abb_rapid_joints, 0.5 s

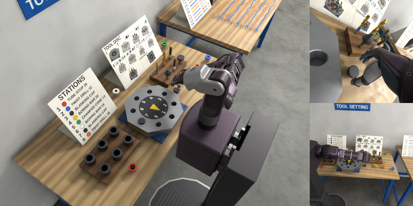R joints 19 81 -59 99 24 -47 96, 389 -471 837, 0 0 -100, 74 -68 -1, 58, tips 13 4 105, 20 75 105, 5 75 105, -8 34 56, -18 33 50. Torso joints 734. Base. Camera -47 472 1997, 33 -52 -79, -84 -54 1
MoveAbsJ [19.1,80.6,-58.7,99.0,24.0,-46.6,95.8], vmax, fine, tool0;
g_MoveTo 58.0;
Set_thumb [12.8,4.1,104.6];
Set_index [20.2,74.9,105.3];
Set_middle [5.0,74.5,105.0];
Set_ring [-8.4,33.8,55.7];
Set_little [-17.9,33.0,50.0];
Set_torso [733.6];
Set_base [0.0,0.0,0.0];

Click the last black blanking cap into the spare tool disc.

MoveAbsJ [18.3,78.3,-58.9,96.3,22.0,-45.4,96.5], vmax, fine, tool0;
g_MoveTo 58.4;
Set_thumb [12.9,3.9,104.6];
Set_index [20.1,75.2,105.2];
Set_middle [5.0,74.8,105.0];
Set_ring [-8.4,33.8,55.8];
Set_little [-17.6,33.0,50.1];
Set_base [0.0,-0.2,0.0];
